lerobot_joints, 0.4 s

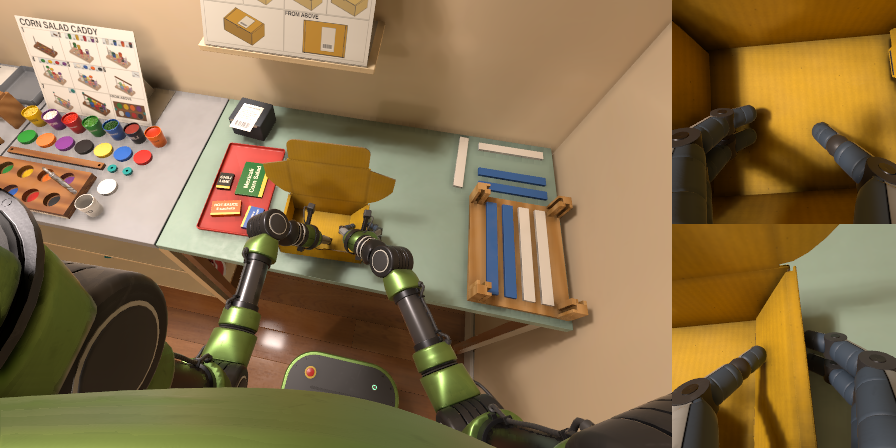R joints -30 -5 91 37 -36 79, 525 33 47, 69 6 -72, 7 -100 -3, 31, tips 0 -24 145, 12 24 146, -12 24 146. L joints 3 -10 99 42 -74 64, 487 171 23, 46 2 -89, -10 -99 -7, 50, tips 0 35 146, 12 -33 147, -12 -32 146. Torso joints 755. Base. Camera 90 14 891, 45 10 -89, 21 -98 0
{"right_j1.pos": -29.7, "right_j2.pos": -5.3, "right_j3.pos": 90.8, "right_j4.pos": 37.2, "right_j5.pos": -36.5, "right_j6.pos": 79.3, "right_grip.pos": 25, "right_thumb_x.pos": 0.0, "right_thumb_y.pos": -24.5, "right_thumb_z.pos": 144.7, "right_index_x.pos": 11.5, "right_index_y.pos": 23.9, "right_index_z.pos": 145.8, "right_middle_x.pos": -11.5, "right_middle_y.pos": 24.2, "right_middle_z.pos": 145.7, "left_j1.pos": 3.0, "left_j2.pos": -10.2, "left_j3.pos": 98.9, "left_j4.pos": 41.5, "left_j5.pos": -74.1, "left_j6.pos": 63.8, "left_grip.pos": 40, "left_thumb_x.pos": 0.0, "left_thumb_y.pos": 34.6, "left_thumb_z.pos": 145.6, "left_index_x.pos": 11.5, "left_index_y.pos": -32.7, "left_index_z.pos": 146.5, "left_middle_x.pos": -11.5, "left_middle_y.pos": -32.4, "left_middle_z.pos": 146.5, "t1.pos": 754.7, "forward.pos": 0.0, "left.pos": 0.0, "turn_left.pos": 0.0}

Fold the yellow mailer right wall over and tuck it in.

{"right_j1.pos": -29.1, "right_j2.pos": -0.7, "right_j3.pos": 86.9, "right_j4.pos": 30.4, "right_j5.pos": -44.4, "right_j6.pos": 87.5, "right_grip.pos": 8, "right_thumb_x.pos": 0.0, "right_thumb_y.pos": -17.7, "right_thumb_z.pos": 143.3, "right_index_x.pos": 11.5, "right_index_y.pos": 18.6, "right_index_z.pos": 145.3, "right_middle_x.pos": -11.5, "right_middle_y.pos": 18.8, "right_middle_z.pos": 145.1, "left_j1.pos": 2.1, "left_j2.pos": -10.1, "left_j3.pos": 97.4, "left_j4.pos": 40.3, "left_j5.pos": -72.9, "left_j6.pos": 64.1, "left_grip.pos": 47, "left_thumb_x.pos": 0.0, "left_thumb_y.pos": 44.8, "left_thumb_z.pos": 147.1, "left_index_x.pos": 11.5, "left_index_y.pos": -33.1, "left_index_z.pos": 146.5, "left_middle_x.pos": -11.5, "left_middle_y.pos": -31.1, "left_middle_z.pos": 146.5, "t1.pos": 753.7, "forward.pos": 0.0, "left.pos": 0.0, "turn_left.pos": 0.0}
